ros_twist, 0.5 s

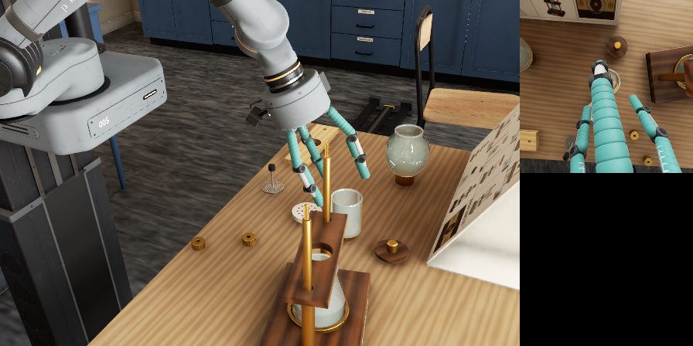R 539 118 115, 38 11 -92, 69 -69 21, 90. Camera 835 -647 638, -43 74 -52, 88 48 -6

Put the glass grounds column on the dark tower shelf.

twist: {linear: {x: 0.012, y: 0.002, z: -0.022}, angular: {x: 0.00, y: 0.00, z: 0.00}}
gripper: {position: 0.090}
